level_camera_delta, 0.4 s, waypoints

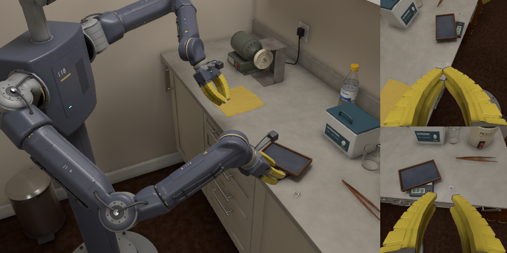R 221 855 873, 60 73 34, 39 10 -91, 33. L 90 819 1236, 50 76 -41, -64 0 -77, 0. Camera 1854, -3 60 80, 100 5 0

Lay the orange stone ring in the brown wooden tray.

R577540514488515514499 L501500500500500500501
